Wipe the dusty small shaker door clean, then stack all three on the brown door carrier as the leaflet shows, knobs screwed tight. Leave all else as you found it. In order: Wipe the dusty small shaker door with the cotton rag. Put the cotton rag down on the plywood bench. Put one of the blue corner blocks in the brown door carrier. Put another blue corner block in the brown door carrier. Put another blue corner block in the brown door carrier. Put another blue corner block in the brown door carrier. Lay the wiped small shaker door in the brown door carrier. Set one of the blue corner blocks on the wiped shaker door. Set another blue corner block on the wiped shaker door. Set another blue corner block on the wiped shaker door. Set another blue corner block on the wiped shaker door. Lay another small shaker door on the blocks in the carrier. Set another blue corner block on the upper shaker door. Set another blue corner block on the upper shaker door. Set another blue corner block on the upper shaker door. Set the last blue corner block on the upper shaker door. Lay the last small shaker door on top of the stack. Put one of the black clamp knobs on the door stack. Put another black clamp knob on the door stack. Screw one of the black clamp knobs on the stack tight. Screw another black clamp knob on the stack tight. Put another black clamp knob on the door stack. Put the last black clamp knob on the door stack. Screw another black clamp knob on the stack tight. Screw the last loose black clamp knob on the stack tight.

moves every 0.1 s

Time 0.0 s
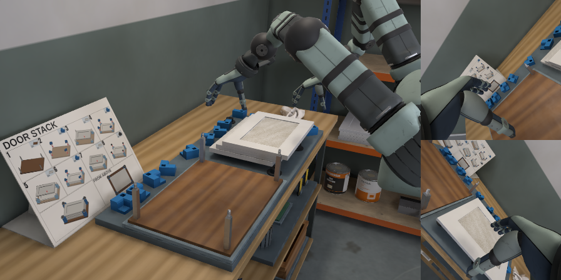C523 R587614595501600499408501539081t513490603i518589604m503590605r489590602e604515549 L515595540500600500592500461081t513510603i518411604m503411605r489410602e551535466

R501499499 L501499498
R501502499 L501502498
R501509499e499511501 L501509498e500511502
R500517498e499519500 L500518498e500520501
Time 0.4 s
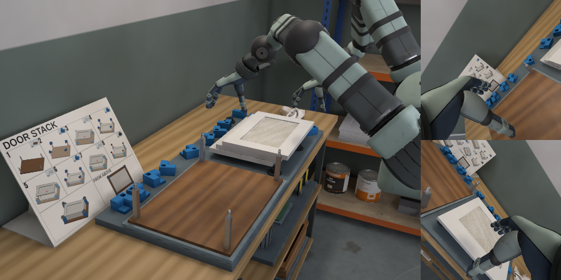C523 R587617595501600499408501539081t513490603i518589604m503590605r489590602e604516550 L515598540500600500592500461081t513510603i518411604m503411605r489410602e551537466

R500522498e499524501 L500523499e500524501
R500521499e499522502 L500522499e500523501
R501518499e499521500 L501518498e501521501
R501510498e500514498 L501509498e502514501
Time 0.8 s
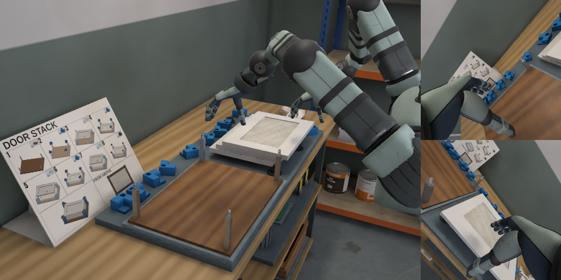C523 R587625596501600499408501539081t513490603i518589604m503590605r489590602e604526549 L515606540500600500592500461081t513510603i518411604m503411605r489410602e551546466

R501502498
L501499498
hold
hold
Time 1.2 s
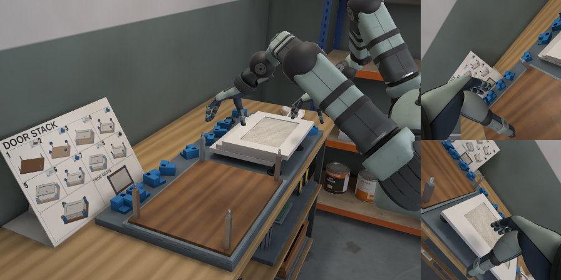C523 R587626595501600499408501539081t513490603i518589604m503590605r489590602e604527549 L515606540500600500592500461081t513510603i518411604m503411605r489410602e551547466

R500500500 L500500496
R498500506500499500500 L495501483e492493486
R495500514500498500500 L489503468500501500500e484488470
R492501521501497500500 L484504454e475490458
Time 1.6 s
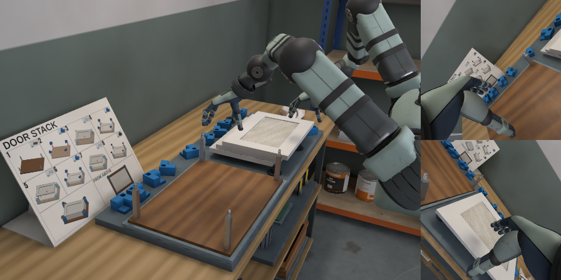C523 R585627600501600499407501537081t513490603i518589604m503590605r489590602e604528551 L512608531500600500592500460081t513510603i518411604m503411605r489410602e548544460

R490501527501497500500 L481506445500502500500e472494449
R490501531500496500500 L480506442500502500500
R490502534500496501500 L480506442500502500500
R490502535501496501500 L481505443500502500500
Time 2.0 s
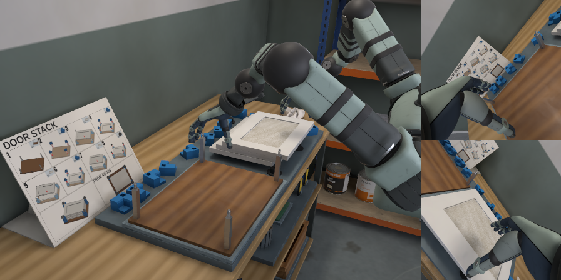C523 R580628614500600499405501532081t513490603i518589604m503590605r489590602e605533561 L504611506500600500591500458081t513510603i518411604m503411605r489410602e538542436

R489502534501496500500 L481506443
R488502533501496500500 L480506442500501499500e489511443
R489501533501496501500 L480506442500502499500
R490501530501497501500 L479506442500502500500
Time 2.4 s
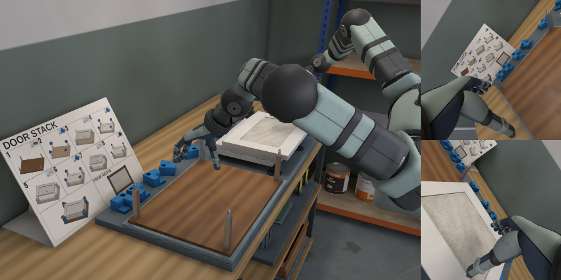C523 R574629629500600500403500526081t513490603i518589604m503590605r489590602e608542571 L496613482500600500589500455081t513510603i518411604m503411605r489410602e535546411

R492501527501497500500 L480506443500502500500
R494501520500498500500 L481506443500502500500
R496500514500498501500 L480506442e509523452
R498499506 L480505442499502500500e511524456
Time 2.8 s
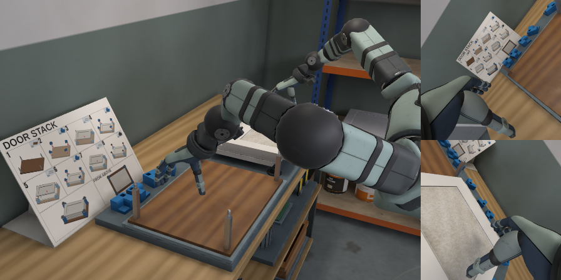C523 R572630637500600500403500522081t513490603i518589604m503590605r489590602e612549578 L488616457500600501588500453081t513510603i518411604m503411605r489410602e539553388

R500499501501500500500 L479506442
L480506443500502500500
L481506446
L485505456500501500500
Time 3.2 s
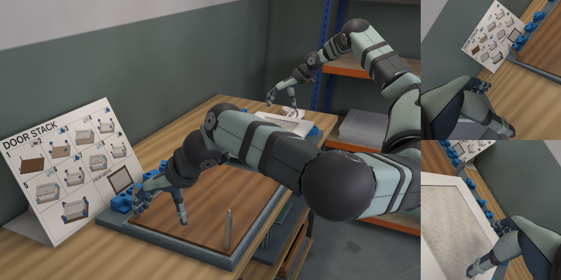C523 R571630637500600500403500523081t513490603i518589604m503590605r489590602e612550579 L480619433500600501587500451081t513510603i518411604m503411605r489410602e546563372

L489503469
L494500484
hold
hold
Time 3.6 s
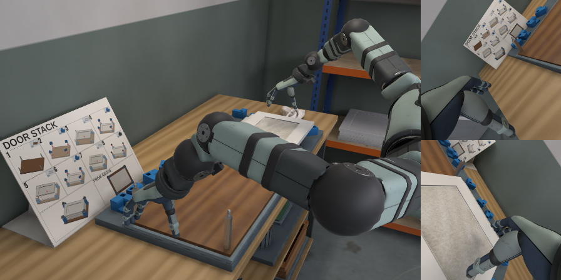C523 R571630637500600500403500523081t513490603i518589604m503590605r489590602e612550579 L478620427500600501587500450081t513510603i518411604m503411605r489410602e548566369

L502500500
hold
hold
L501499499
R501498498 L502499499
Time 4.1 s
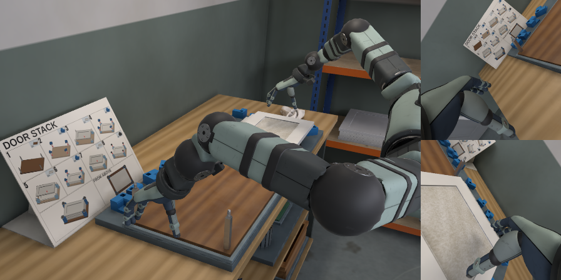C523 R571630637500600500403500523081t513490603i518589604m503590605r489590602e611550579 L478620427500600500587500450081t513510603i518411604m503411605r489410602e548566368

hold
L501499499
hold
hold
B500498500
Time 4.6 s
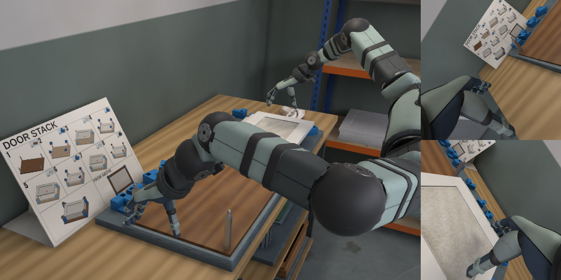C523 R571629637500600500403500523081t513490603i518589604m503590605r489590602e611549578 L478619427500600500587500450081t513510603i518411604m503411605r489410602e549566368

B502491499
B504481498
R502502503 B506471498
B507462497
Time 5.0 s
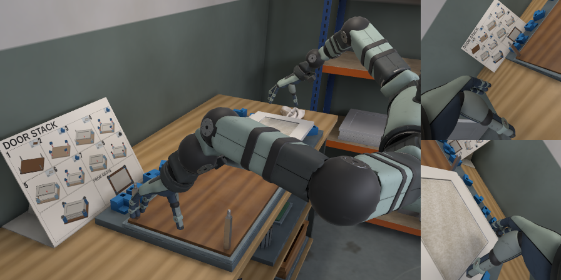C523 R574629646500600501403500523081t513490603i518589604m503590605r489590602e614550586 L480620436500600501587500450081t513510603i518411604m503411605r489410602e550566376

B508454496
B510448496
B511442496
B512438495
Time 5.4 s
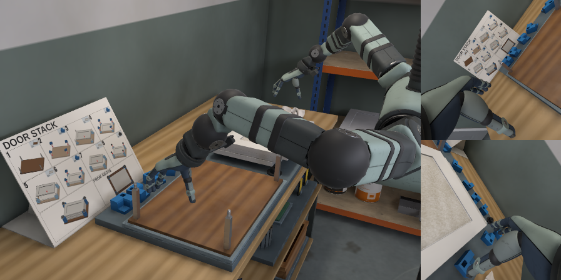C523 R581629667500600500403500524081t513490603i518589604m503590605r489590602e620549608 L484620458500600500586500449081t513510603i518411604m503411605r489410602e554566399

B512436494
B512435495
B512436495
B511439495
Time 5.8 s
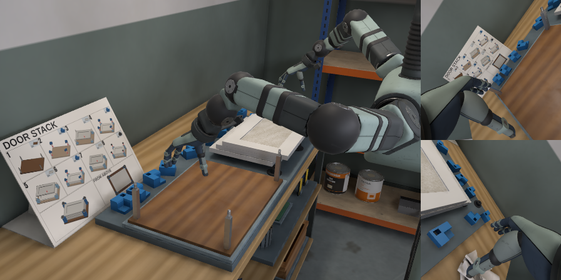C523 R590630696500600500403500526081t513490603i518589604m503590605r489590602e628549636 L491619489500600500585500448081t513510603i518411604m503411605r489410602e559566428

B510442495
B510447496
B509454496
B507462497
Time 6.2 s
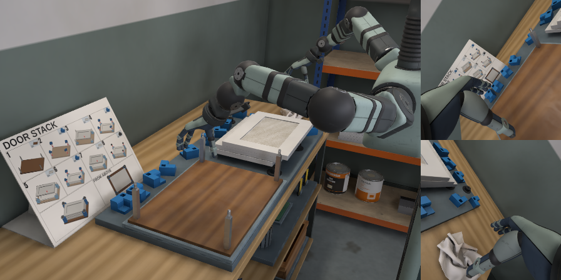C523 R600630722500600500404500527081t513490603i518589604m503590605r489590602e636549659 L497619516500600500584500446081t513510603i518411604m503411605r489410602e564566452

B505471498
B504480499
B502491499
hold
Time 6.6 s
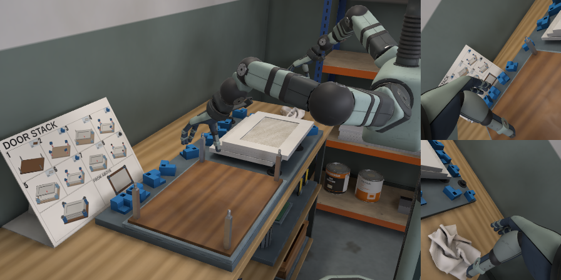C523 R602630729500600500404500527081t513490603i518589604m503590605r489590602e639549667 L499619523500600500584500446081t513510603i518411604m503411605r489410602e566567461

hold
hold
hold
hold
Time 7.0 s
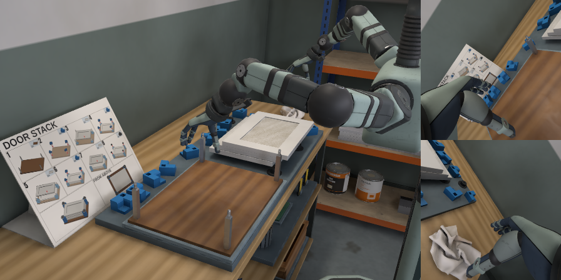C523 R602629728500600500404500527081t513490603i518589604m503590605r489590602e639549667 L498620523500600500584500446081t513510603i518411604m503411605r489410602e566566461

hold
hold
hold
R498514503
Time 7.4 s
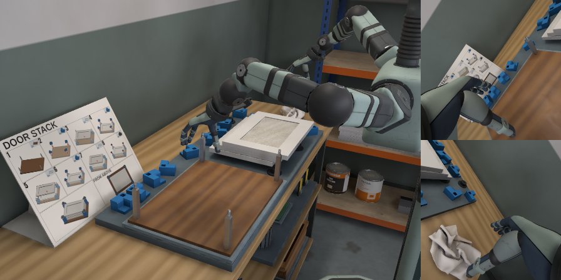C523 R602630728500600500404500528081t513490603i518589604m503590605r489590602e639549668 L498620523500600500584500446081t513510603i518411604m503411605r489410602e566566461

R497529508
R497533509
R498527507
R499516503
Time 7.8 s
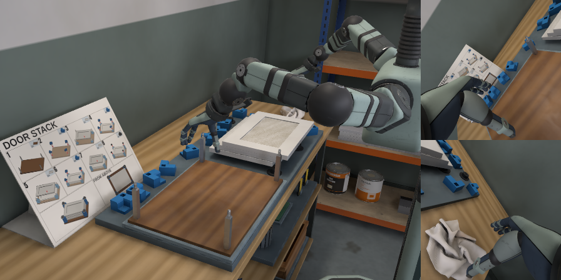C523 R600643732500600500404500528081t513490603i518589604m503590605r489590602e639559672 L498620523500600500584500446081t513510603i518411604m503411605r489410602e566566461

R500505499
hold
hold
hold
hold
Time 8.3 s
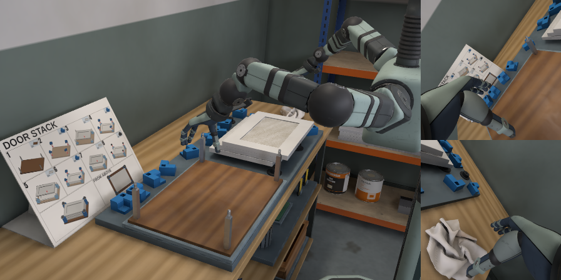C523 R600644732500600500404500528081t513490603i518589604m503590605r489590602e638560673 L498619523500600500584500446081t513510603i518411604m503411605r489410602e566566461

R501514499
R501529498
R501538498
R501540498
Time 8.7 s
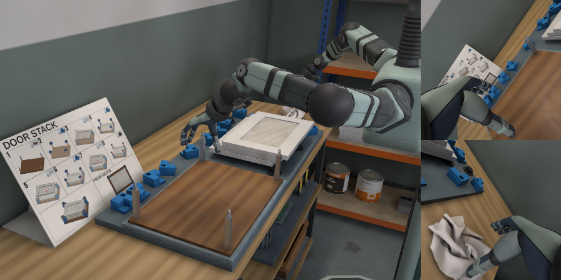C523 R600654731500600500404500527081t513490603i518589604m503590605r489590602e638567675 L498620523500600500584500446081t513510603i518411604m503411605r489410602e566566461

R501538498
R501533498
R500526499
R501520499
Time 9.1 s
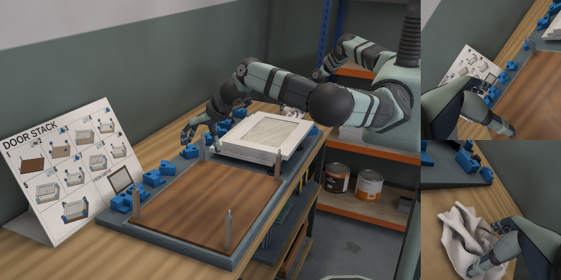C523 R600669731500600500404500528081t513490603i518589604m503590605r489590602e637578677 L498619523500600500584500446081t513510603i518411604m503411605r489410602e566566461

R501511499
hold
R500499499
Rt500502501i500498501m500498500r500498500
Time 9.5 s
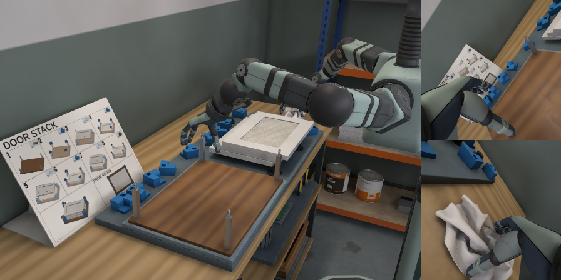C523 R601672731500600500404500528081t513490603i518589604m503590605r489590602e638581677 L498619523500600500584500446081t513510603i518411604m503411605r489410602e566566461

Rt500505501i500495501m500495500r500495500
Rt500504501
Rt500504500i500495500m500495500r500495500
Rt500506500i500495500m500495500r500495500
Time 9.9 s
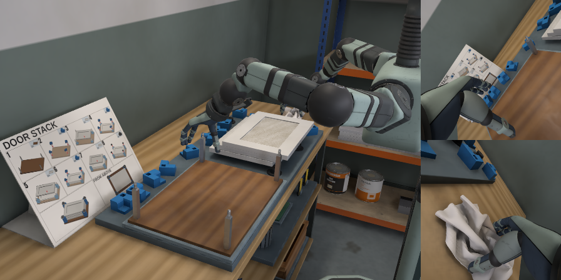C523 R601672731500600500404500528075t513495604i518582605m503584605r490584602e638581677 L498619523500600500584500446081t513510603i518411604m503411605r489410602e566566461

Ri500495500m500495500r500495500
Rt500505500i500495500m500495500r500495500
Rt500506500i500495500m500495500r500495500
Rt500506500i500495500m500495500r500495500
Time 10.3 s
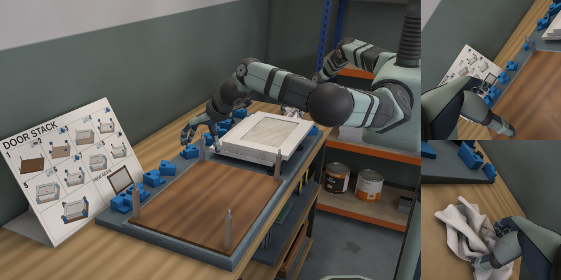C523 R601672731500600500404500528062t513502604i518576605m503577605r490577602e638581677 L498620523500600500584500446081t513510603i518411604m503411605r489410602e566566461

Rt500506500i500495500m500495500r500495500
Rt500506500i500495500m500495500r500495500
Rt500505500i500495500m500495500r500495500
Rt500505500i500495500m500495500r500495500
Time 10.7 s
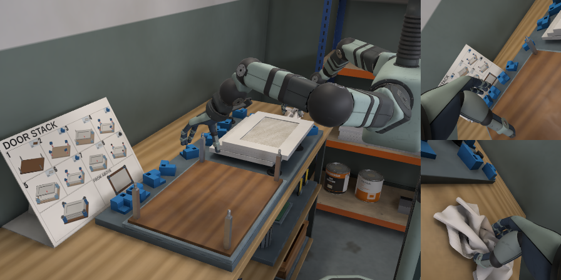C523 R601672731500600500404500528049t513509604i518570605m503571605r490571602e638581677 L498619523500600500584500446081t513510603i518411604m503411605r489410602e566566461

Rt500505500i500495500m500495500r500495500
Rt500505500i500495500m500495500r500495500
Ri500495500m500495500r500495500
Rt500504500i500495500m500495500r500495500
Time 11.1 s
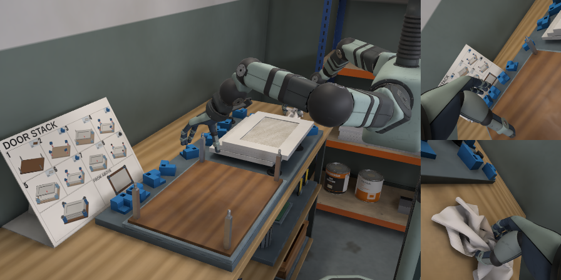C523 R601672731500600500404500528038t513514604i517564605m504565605r490565602e638581677 L498619523500600500584500446081t513510603i518411604m503411605r489410602e566566461

Rt500504500i500495500m500495500r500495500
Ri500495500m500495500r500495500
Rt500504500i500495500m500495500r500495500
Rt500504500i500495500m500495500r500495500
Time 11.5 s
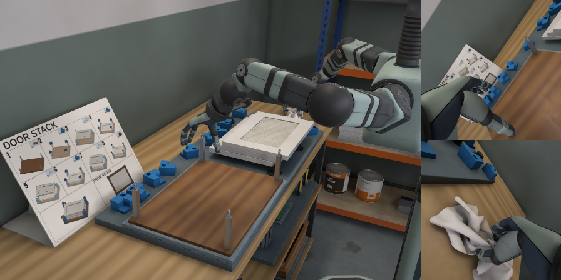C523 R601672731500600500404500528028t513518604i517558605m504559605r490559602e638581677 L498619523500600500584500446081t513510603i518411604m503411605r489410602e566566461

Rt500504500i500495500m500495500r500495500
Rt500504500i500495500m500495500r500495500
Rt500504500i500495500m500495500r500495500
Rt500504500i500495500m500495500r500495500
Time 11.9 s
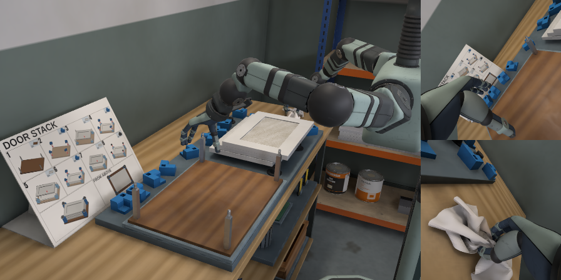C523 R601672731500600500404500528018t513522605i517552606m504553605r490553602e638581677 L498619523500600500584500446081t513510603i518411604m503411605r489410602e566566461

Rt500505500i500494500m500495500r500495500
Rt500505500i500494500m500495500r500495500
Rt500505500i500494500m500495500r500495500
Rt500505500i500494500m500495500r500495500
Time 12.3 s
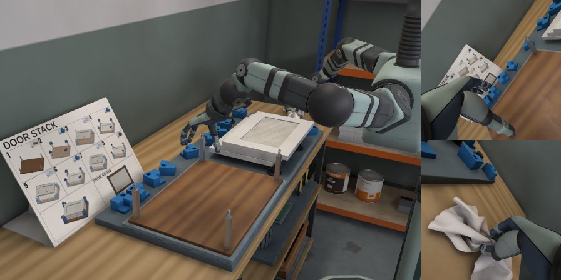C523 R601672731500600500404500528008t513527605i517546606m504548606r490548602e638581677 L498619523500600500584500446081t513510603i518411604m503411605r489410602e566566461

Rt499505500i500493499m500494500r500494500
Rt499506500i500493498m500494500r500494500
Rt500507499m500494499r500494500
Rt500506499i500497499m500498499
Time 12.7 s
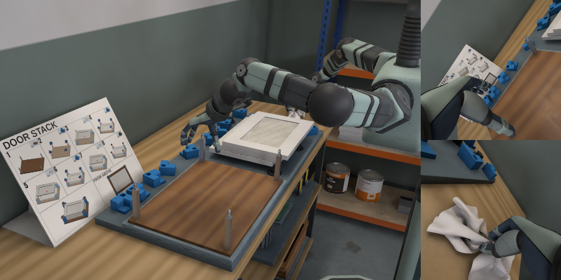C523 R601672731500600500404500528003t513527606i518542605m503543606r489540603e638581677 L498619523500600500584500446081t513510603i518411604m503411605r489410602e566566461

Rt501518494i499491496m500495497r500497499
Rt503529488i498485493m501492495
Rt504535483i497480490m501489494
hold
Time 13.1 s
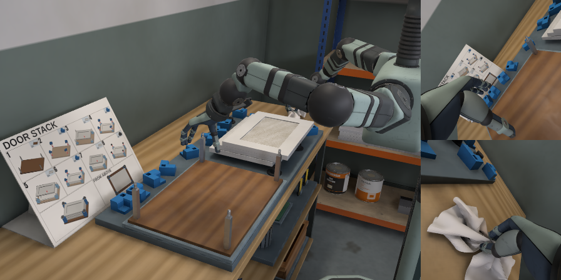C523 R601672731500600500404500528001t513529605i518542606m504543606r489538602e638581677 L498620523500600500584500446081t513510603i518411604m503411605r489410602e566566461

hold
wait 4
R501498499
R501487499
R500475499
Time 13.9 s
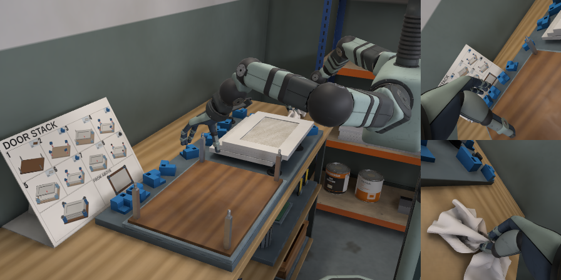C523 R601668731500600500404500528001t513529605i518542605m504543606r489538602e638579677 L498620523500600500584500446081t513510603i518411604m503411605r489410602e566566461

R501466499
R502462499
R501460499
R501461499
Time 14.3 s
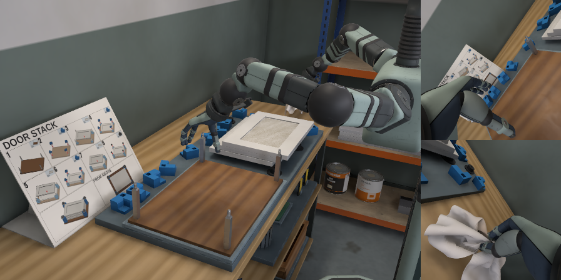C523 R601652731500600501404500528001t513529605i518542605m504543606r489538602e638567674 L498619523500600500584500446081t513510603i518411604m503411605r489410602e566566461

R501468499
R501477499
R501487500
R501494500
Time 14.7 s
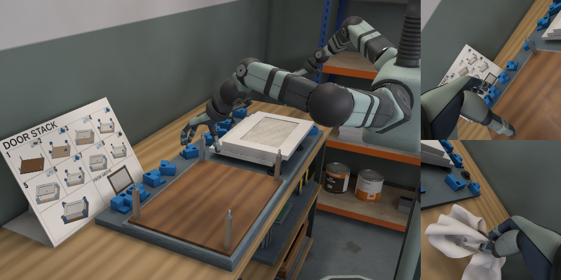C523 R601644731500600500404500528001t513529605i518542605m504543606r489538602e638560672 L498620523500600500584500446081t513510603i518411604m503411605r489410602e566566461

hold
hold
hold
hold
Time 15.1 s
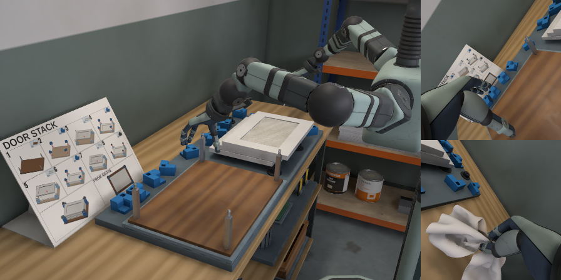C523 R601644731500600500404500528001t513529605i518542605m504543606r489538602e638560672 L498620523500600500584500446081t513510603i518411604m503411605r489410602e566566461

hold
hold
hold
R499482495
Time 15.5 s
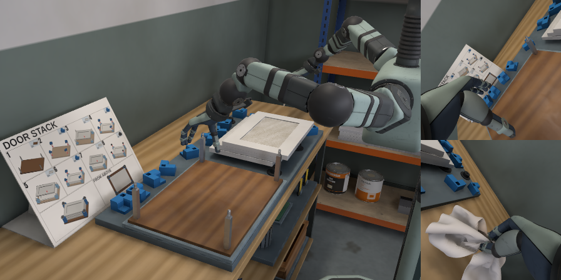C523 R601644731500600500404500528001t513529605i518542605m504543606r489538602e638560672 L498619523500600500584500446081t513510603i518411604m503411605r489410602e566566461

R496467489
R488465472500499500500
R480473455500498500500
R474484446500498500500
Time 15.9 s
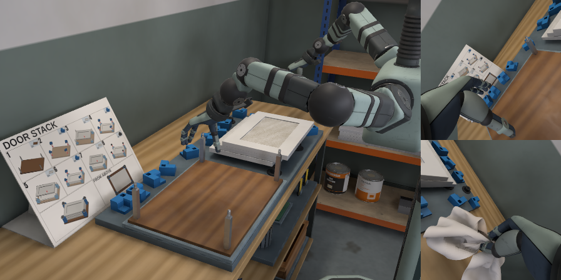C523 R596631720500600500404500526001t513529605i518542605m504543606r489538602e633546663 L499619523500600500584500446081t513510603i518411604m503411605r489410602e566566461

R472494443
R472499443499498500500e469482460
R473500443
R473500443500498500500
